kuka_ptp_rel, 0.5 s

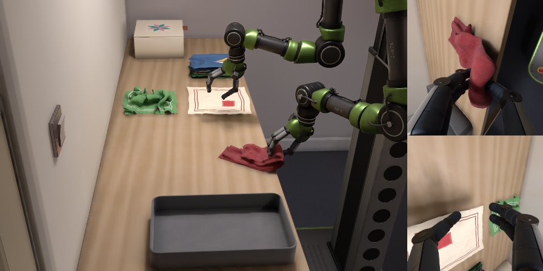R joints 10 -12 115 -3 -111 -12, 435 -278 128, 52 -1 -85, 85 2 52, 50, tips 0 -34 146, 12 33 146, -12 33 146. L joints -63 -27 112 -3 -83 63, 273 47 55, 68 1 -73, -73 0 -68, 4, tips 0 14 147, 12 -8 148, -12 -8 149. Torso joints 747. Base. Camera 612 1371 914, -7 -86 -51, -100 7 1

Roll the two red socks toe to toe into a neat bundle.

R: PTP_REL {A1 -0.07, A2 -0.05, A3 0.08, A4 -0.01, A5 -0.02, A6 0.07}
R: GRIP(50.4)
L: PTP_REL {A1 16.32, A2 7.56, A3 3.16, A4 5.27, A5 -18.86, A6 -27.80}
L: GRIP(0.0)
L: SET_thumb({thumb_x 0.0, thumb_y -26.6, thumb_z -15.9})
L: SET_index({index_x 0.0, index_y 15.8, index_z -10.3})
L: SET_middle({middle_x 0.0, middle_y 21.4, middle_z -11.6})
